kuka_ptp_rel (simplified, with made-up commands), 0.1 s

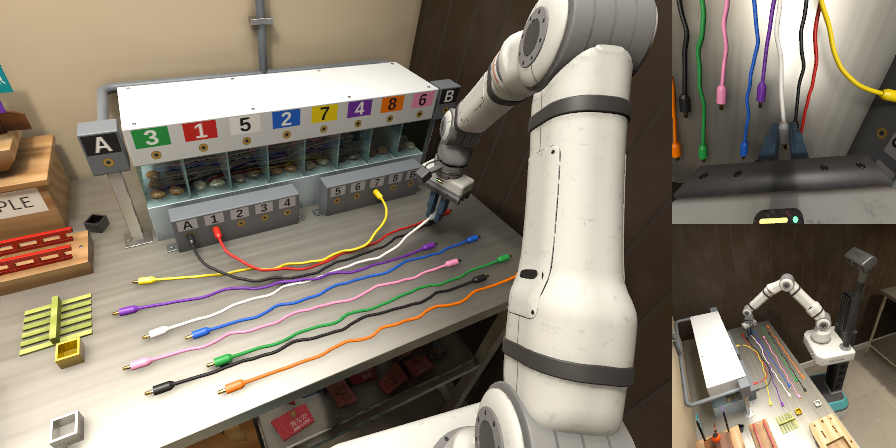R joints 20 38 97 0 44 44, 588 -197 61, 0 0 -100, 90 44 0, 13. Torso joints 508. Base. Camera -1 259 615, 71 -25 -65, -28 -96 7

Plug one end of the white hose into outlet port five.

PTP_REL {A1 -1.70, A2 -0.49, A3 0.41, A4 -0.07, A5 -0.09, A6 -4.83}
GRIP(0.3)
